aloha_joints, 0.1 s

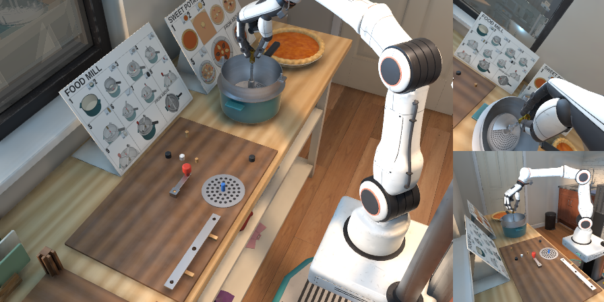R joints 37 4 88 7 69 -64, 579 -267 227, 2 0 -100, 100 0 2, 6, tips 21 52 176, 34 79 178, 9 80 177, -14 61 79, -31 59 72. Torso joints 368. Camera 67 851 999, 34 -63 -70, -88 -47 -1
[0.647, 0.071, 1.527, 0.115, 1.206, -1.108, 0.04, 0.021, 0.052, 0.176, 0.034, 0.079, 0.178, 0.009, 0.080, 0.177, -0.014, 0.061, 0.079, -0.031, 0.059, 0.072, 0.368]

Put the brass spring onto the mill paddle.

[0.647, 0.072, 1.538, 0.122, 1.192, -1.109, 0.00, 0.023, 0.066, 0.171, 0.032, 0.072, 0.175, 0.009, 0.074, 0.175, -0.014, 0.061, 0.079, -0.030, 0.059, 0.072, 0.368]
